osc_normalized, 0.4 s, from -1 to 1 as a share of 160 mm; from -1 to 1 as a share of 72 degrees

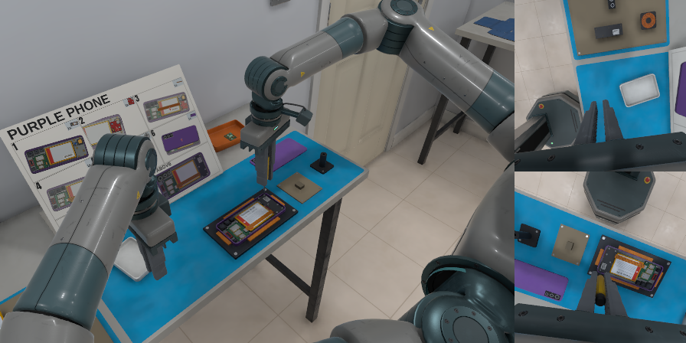R 558 39 928, 0 0 -100, -20 98 0, 14. L 513 372 940, 0 0 -100, 100 -2 0, 13. Base. Camera 83 537 1545, 53 -53 -66, -70 -71 0

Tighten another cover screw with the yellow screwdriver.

[0.000, 0.000, 0.000, -0.003, 0.000, -0.691, 1.00, 0.000, 0.000, 0.000, 0.000, 0.000, 0.000, 0.80, 0.000, 0.000, 0.000]
